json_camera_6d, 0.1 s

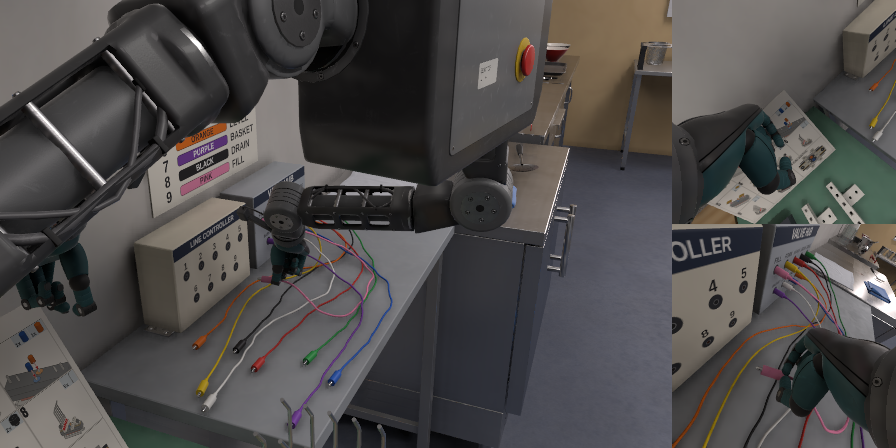R -119 127 1318, -22 94 26, 27 -20 94, 0, tips 16 38 106, 20 53 107, 6 45 63, -10 43 56. L -324 115 779, 18 95 27, 82 1 -58, 8, tips 17 -30 107, 18 -64 108, 6 -44 74, -10 -40 66. Base. Camera 672, 0 -92 -39
{"right": {"position": [-0.119, 0.127, 1.318], "rotation": [-0.937, -0.277, 0.214, 0.274, -0.201, 0.940], "gripper": 0.000, "thumb": [0.016, 0.038, 0.106], "index": [0.020, 0.053, 0.107], "middle": [0.006, 0.045, 0.063], "ring": [-0.010, 0.043, 0.056]}, "left": {"position": [-0.324, 0.115, 0.779], "rotation": [0.550, -0.326, 0.769, 0.816, 0.011, -0.579], "gripper": 0.008, "thumb": [0.017, -0.030, 0.107], "index": [0.018, -0.064, 0.108], "middle": [0.006, -0.044, 0.074], "ring": [-0.010, -0.040, 0.066]}, "base": [0.000, 0.000, 0.000]}

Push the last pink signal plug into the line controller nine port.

{"right": {"position": [-0.129, 0.117, 1.350], "rotation": [-0.877, -0.314, 0.364, 0.431, -0.178, 0.884], "gripper": 0.000, "thumb": [0.019, 0.051, 0.099], "index": [0.021, 0.042, 0.100], "middle": [0.006, 0.044, 0.063], "ring": [-0.010, 0.043, 0.056]}, "left": {"position": [-0.324, 0.115, 0.779], "rotation": [0.550, -0.327, 0.769, 0.815, 0.011, -0.579], "gripper": 0.009, "thumb": [0.017, -0.029, 0.107], "index": [0.017, -0.064, 0.108], "middle": [0.006, -0.044, 0.074], "ring": [-0.010, -0.040, 0.066]}, "base": [0.000, 0.000, 0.000]}
